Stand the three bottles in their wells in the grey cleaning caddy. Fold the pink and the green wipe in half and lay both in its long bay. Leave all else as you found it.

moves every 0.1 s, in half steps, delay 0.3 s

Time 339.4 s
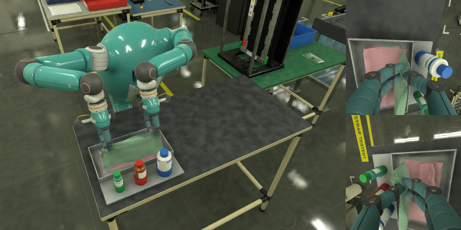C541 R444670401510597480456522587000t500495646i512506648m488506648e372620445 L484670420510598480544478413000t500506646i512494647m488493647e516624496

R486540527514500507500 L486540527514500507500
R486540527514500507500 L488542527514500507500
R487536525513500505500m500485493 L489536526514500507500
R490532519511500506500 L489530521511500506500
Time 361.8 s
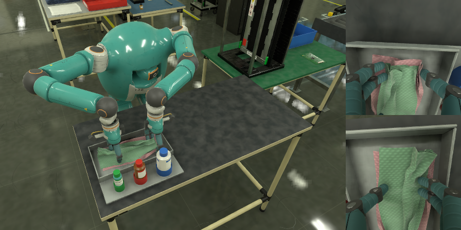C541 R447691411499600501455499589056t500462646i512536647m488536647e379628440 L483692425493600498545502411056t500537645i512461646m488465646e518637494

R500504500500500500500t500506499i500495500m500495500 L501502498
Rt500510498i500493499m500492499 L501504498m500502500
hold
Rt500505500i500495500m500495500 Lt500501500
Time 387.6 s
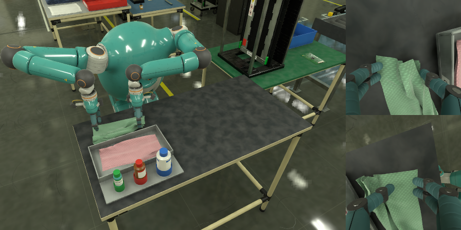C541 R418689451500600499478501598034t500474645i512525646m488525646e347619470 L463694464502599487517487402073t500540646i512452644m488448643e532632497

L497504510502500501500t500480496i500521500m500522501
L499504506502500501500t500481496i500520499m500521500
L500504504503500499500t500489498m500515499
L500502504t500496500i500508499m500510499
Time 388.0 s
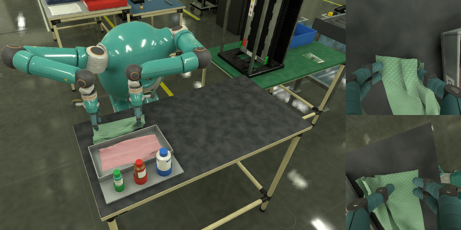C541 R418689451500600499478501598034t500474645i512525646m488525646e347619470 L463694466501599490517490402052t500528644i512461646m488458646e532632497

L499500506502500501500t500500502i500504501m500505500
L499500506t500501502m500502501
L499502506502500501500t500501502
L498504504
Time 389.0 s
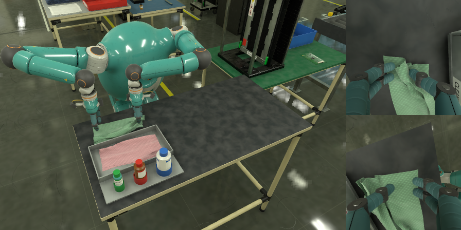C541 R418689451500600499478501598034t500474645i512525646m488525646e347619470 L462695468501600492517492402027t500520645i512477646m488475646e532633497

Lt500522503
Lt500521502i500487501
Lt500520500
Lt500515498
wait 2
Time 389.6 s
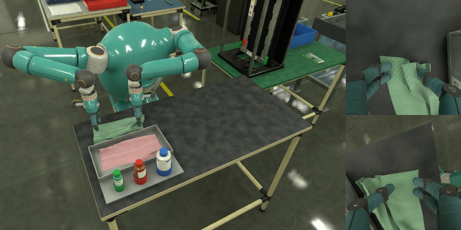C541 R418689451500600499478501598034t500474645i512525646m488525646e347619470 L462694467501600492517492402055t500541648i512469646m488468646e532633497

hold
hold
L498490504
L498476504
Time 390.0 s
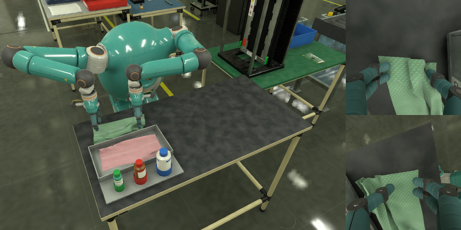C541 R418689451500600499478501598034t500474645i512525646m488525646e347619470 L462694467501600492517492402069t500554646i512468646m488467646e532633497

L500466500i500497500
L500466500
L500480500
L500494500
hold
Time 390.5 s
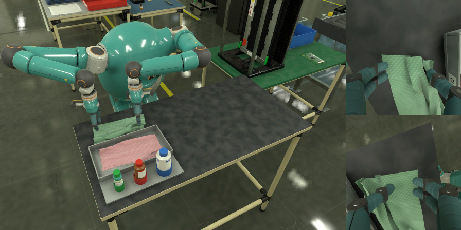C541 R418689451500600499478501598034t500474645i512525646m488525646e347619470 L462689468501600492517492402074t500554646i512463647m488463647e532629498

Lt500495500i500502500m500502500
L499500502500498500500t500486500i500510500m500510500
R502500501500498500500 Lt500485500i500512500m500512500
L500502504502496501500t500487500i500512500m500512500
R504500502500496500500 L500502504504492502500t500489500i500505500m500505500
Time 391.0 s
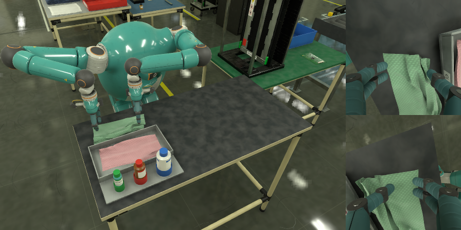C541 R418689451500600499478501598034t500474645i512525646m488525646e347619470 L462688468501600492517492402071t500551646i512463647m488463647e532629498

R504500502500496500500 L501500507504492502500t500488500i500504500m500504500
R504500502500496500500e505492498 L501500507503492499500t500488500
R503500504500496500500e504488502 L501502507503490499500t500496499i500505499m500505499
R503502504500496500500e504488502 L498502508504490502500t500499500i500501500m500501500
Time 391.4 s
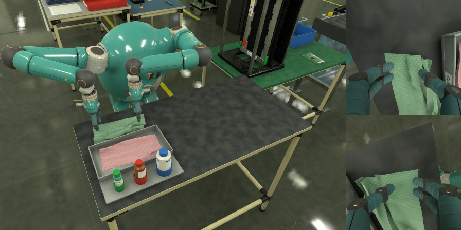C541 R419689451500600499476501597034t500474645i512525646m488525646e347619469 L462688469501600494522494403043t500535646i512475647m488475647e533629498

R504502502500496500500e504488500 L499502506504490502500t500496499i500502499m500503499
R504500502500494500500e506488501 L500500504504492502500t500489497i500506498m500506498
R504500502e504490500 L500502504503492499500t500497500i500499500m500499500
R503500504500496500500e504492500 L500502504503494499500
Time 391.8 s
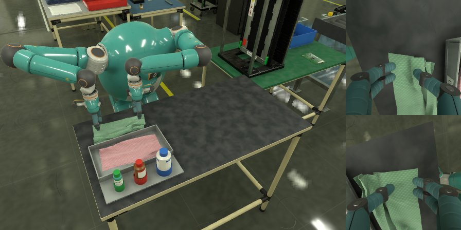C541 R419689452500600499473501596034t500474645i512525646m488525646e348616469 L462688471501600496528496404033t500528646i512478646m488478646e533629498

R503500504e504492500 L499502502502496501500
R504500502500496500500e504492500 L501506503i500498501
L501506503
R502500501501498498500 L499506502
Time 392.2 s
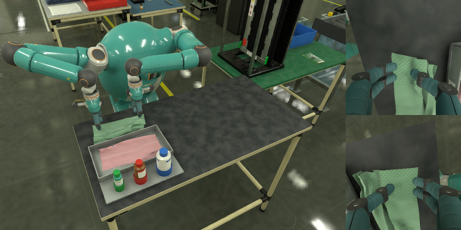C541 R420689452500600499470501595034t500474645i512525646m488525646e349614469 L462688471501600498533498406028t500523645i512478646m488478646e532630497

hold
L500502500
hold
hold
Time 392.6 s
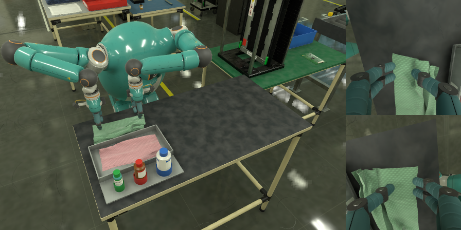C541 R421689452501600499468501595034t500474645i512525646m488525646e350613469 L462689472500600498534498406030t500524645i512477647m488477646e533630497

hold
R500504500 L501504498500496500500
R500510500 L502510496500490500500
R500514500 L504514497500490500500
R500514500 L503514499500492500500
R500512500 L503512499
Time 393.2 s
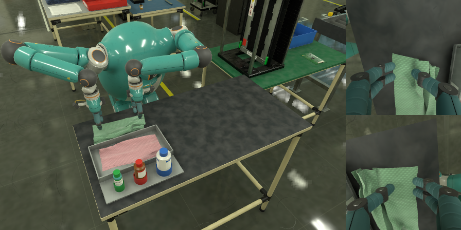C541 R421690452501600499468501595034t500474645i512525646m488525646e350614469 L462690472500600498536498407030t500524645i512477647m488477646e533631497

R499510502 L500510500
R500508500 L500508500
R500506500 L500506500
R500504500 L500506500
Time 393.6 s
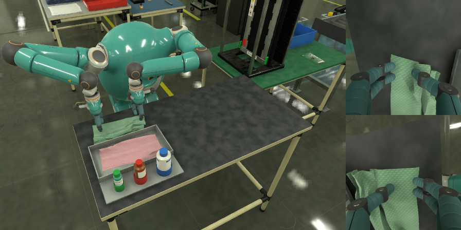C541 R421693452501600499468501595034t500474645i512525646m488525646e350614468 L463693471500600498540498408030t500524645i512477647m488477646e533632497

R500504500 L500506500
R500506500 L500506500
L500504500
L500504500
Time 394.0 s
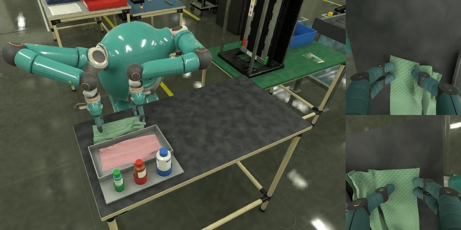C541 R421694452501600499468501595034t500474645i512525646m488525646e350615468 L463694471500600499540498408030t500524645i512477647m488477646e533633497

Ri500500501m500500501
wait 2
Rt500501501i500499501m500499501 Lt500498500i500501500m500501500
R499504497t500504500i500495500m500495500 L501504498t500495500i500504500m500504500
R501504494502500501500t500505500 L501504494
R502504492t500505500i500495500m500494500 L502504492502500501500t500495500i500505500m500504500
R503504490t500505500i500495500m500494500 L505504491t500495500i500505500m500504500
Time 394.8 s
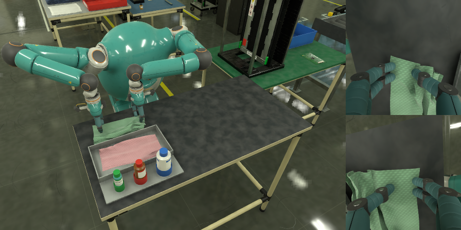C541 R421694452501600499468501595033t500475646i512524647m488524647e350615468 L463695471500600499540499408029t500523645i512477646m488478646e533633497

R503504490500500500500t500505500i500495500m500498500 L505506491502500501500t500495500i500501500m500504500
R503504490t500505500i500495500 L504504493t500495500i500499500m500504500
R503504490t500505500i500495500m500497499 L504504493502500501500t500495500m500504500
R503504490499500502500t500505500i500495500m500497499 L504506493t500495500m500504500
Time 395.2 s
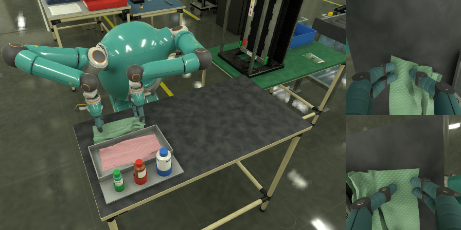C541 R421694452500600501468499595024t500481646i512519647m488525648e351616466 L463695470500600499540500408019t500517645i512480647m488482646e533634497

R503504490t500505500i500495500 L504504493502500501500t500495500m500504500
R503502490500500500500t500505500i500495500m500497499 L504504493504500500500t500495500m500504500
R502502492t500505500i500494500m500498499 L503506495t500495500m500504500
R503504495502500501500t500505500i500494500 L502504496t500496500m500505500
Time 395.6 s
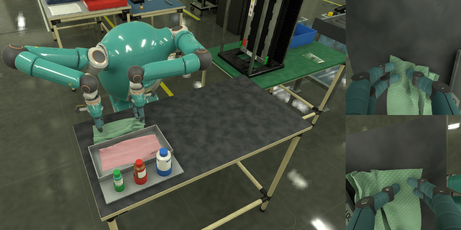C541 R421694450499600502468498595016t500487645i512514647m488526647e351617465 L464695469499600500540500408013t500512645i512477647m488487646e533634497

R503504495t500505500i500499499 L502504496t500496500m500505500
R502504492t500505500i500499499 L501506498t500495500m500505500
R502504492t500505500 Lt500495500m500505500
Rt500504498i500494498m500496499 Lt500501500m500506500
